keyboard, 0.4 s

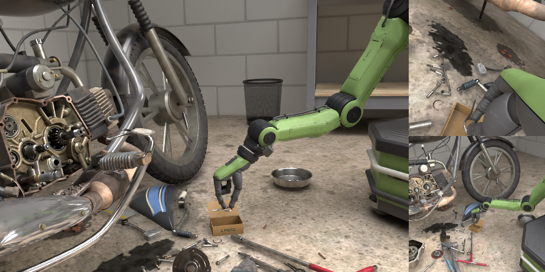R 50 438 1003, 0 100 -8, -100 -1 -6, 0, tips 15 39 124, 15 60 125, 6 44 67, -10 41 59. Camera 519, -1 23 97, 100 4 0

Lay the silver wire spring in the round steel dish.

> d7 r12 w7 i1 e4 l5
